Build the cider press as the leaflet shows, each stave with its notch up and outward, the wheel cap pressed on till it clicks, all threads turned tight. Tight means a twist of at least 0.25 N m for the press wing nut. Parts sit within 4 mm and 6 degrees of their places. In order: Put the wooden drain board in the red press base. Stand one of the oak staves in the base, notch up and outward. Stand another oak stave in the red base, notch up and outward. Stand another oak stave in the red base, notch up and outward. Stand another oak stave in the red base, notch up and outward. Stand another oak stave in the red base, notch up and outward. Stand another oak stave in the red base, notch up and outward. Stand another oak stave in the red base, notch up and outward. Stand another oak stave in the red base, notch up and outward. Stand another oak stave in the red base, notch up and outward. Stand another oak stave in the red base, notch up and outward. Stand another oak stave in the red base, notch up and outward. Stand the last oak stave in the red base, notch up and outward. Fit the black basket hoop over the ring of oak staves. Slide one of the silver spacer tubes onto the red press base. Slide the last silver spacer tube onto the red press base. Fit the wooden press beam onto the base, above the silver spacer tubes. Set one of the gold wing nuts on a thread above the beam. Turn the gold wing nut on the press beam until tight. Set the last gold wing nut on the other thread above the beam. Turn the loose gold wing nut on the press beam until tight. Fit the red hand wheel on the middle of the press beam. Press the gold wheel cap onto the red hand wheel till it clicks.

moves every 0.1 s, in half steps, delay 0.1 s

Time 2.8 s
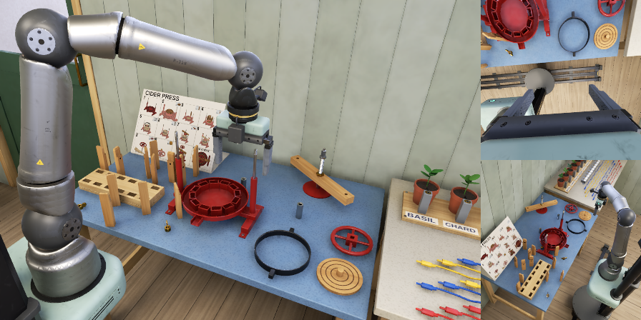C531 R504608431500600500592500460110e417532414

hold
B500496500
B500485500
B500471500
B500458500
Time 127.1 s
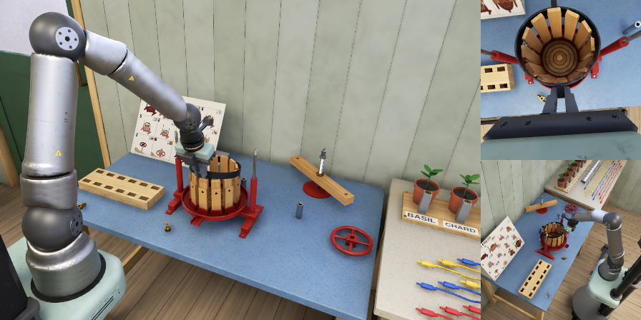C531 R473653488512595528591500459014e413536432

R497520497508500497500
R497520497510500498500
R499520497510500496500
R499520497509500495500
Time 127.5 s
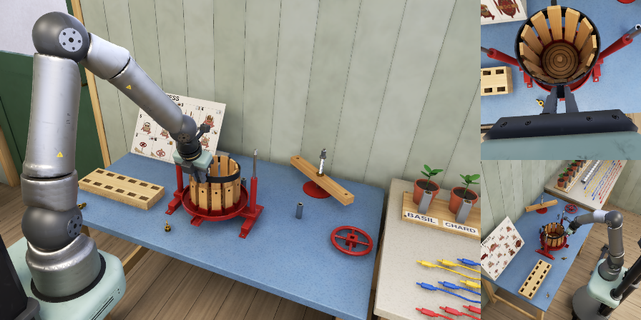C531 R473658488516592536591500459014e417536430

R499522497509500495500
R501522498510500496500e528504496
R501520498510500498500e528504496
R499516497505500498500
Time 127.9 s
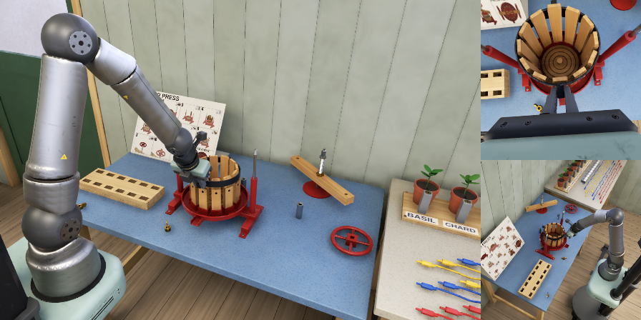C531 R473662488519588543591500459014e422536428

R500512496503500499500
hold
hold
hold
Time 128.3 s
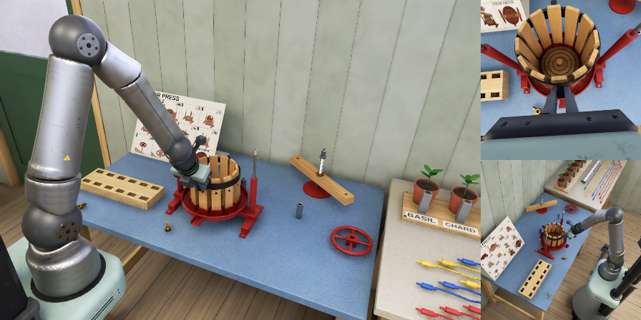C531 R473663488520587545591500460014e424537428

hold
hold
R497506497
R497508497
hold
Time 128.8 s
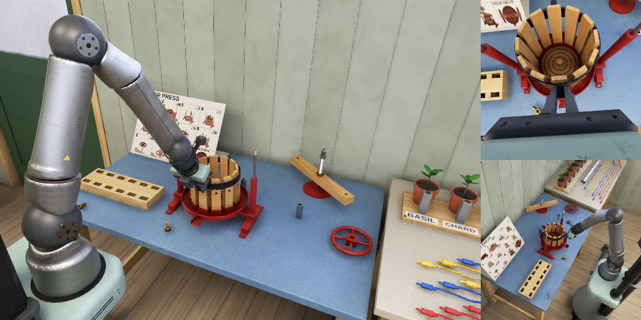C531 R473663487520587545591500460014e424537429

R499506497497502503500
hold
R498504499500500500514
hold
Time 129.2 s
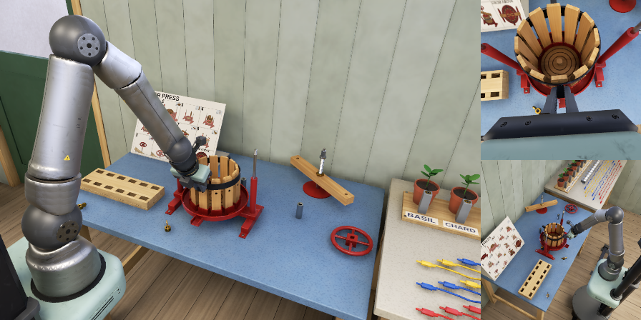C531 R473664487520587545591500459014e424537429

hold
R500502500
R500496500
R502476501
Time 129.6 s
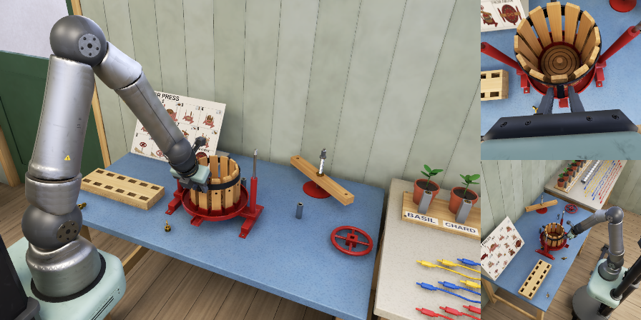C531 R473664487520587545591500459028e424537429

R503456503497500501518
R509452510495502502500
R518456518492506503500
R525458519491506505500
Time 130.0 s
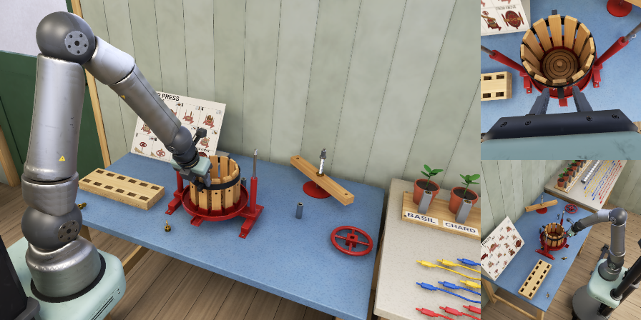C531 R475654489519589542591500458046e418535425

R526462520489506506500
R533476525486508507500
R532488526486508507500
R521498517490506504500
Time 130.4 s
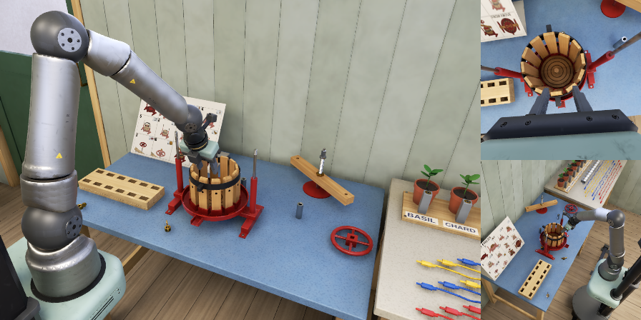C531 R482648495517593532588500453046e416537433

R508504508
R504504502
hold
hold
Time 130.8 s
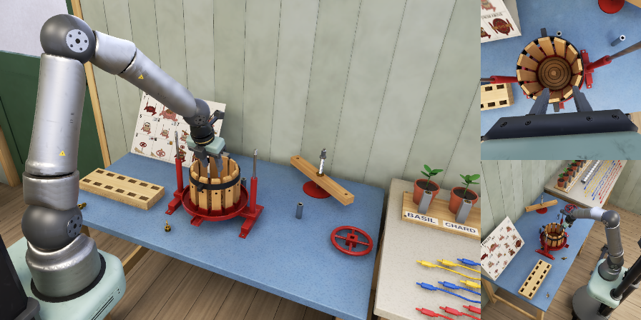C531 R483648496517594530588500452046e416538435

hold
hold
R500498500
R499496502
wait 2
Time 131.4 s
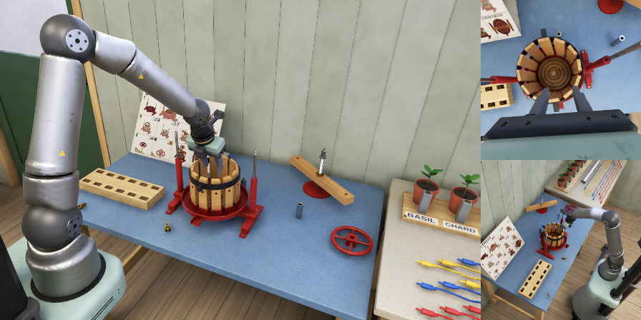C531 R483648496517594530588500452046e416537435

B500499500
B500494500
B500482500
R503500499 B500468500
